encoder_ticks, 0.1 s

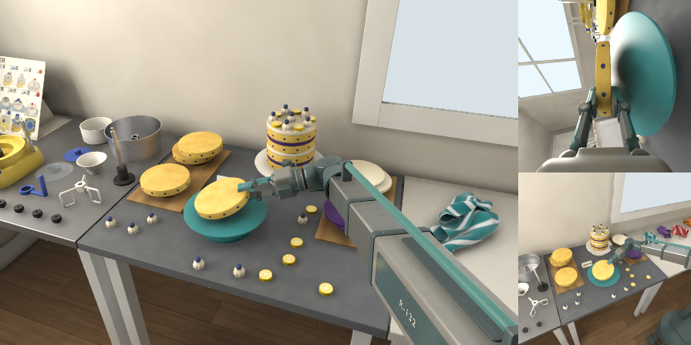R joints 63 77 125 125 77 -80 -11, 570 -540 895, 91 33 -26, -24 -9 -97, 21. Torso joints 628. Base. Camera 240 240 1523, 29 -78 -56, -94 -34 -1
2765,2919,125,125,2923,1138,1918,21,628,0,0,2048

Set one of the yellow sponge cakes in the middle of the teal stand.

2767,2913,125,125,2926,1137,1911,20,628,0,0,2048
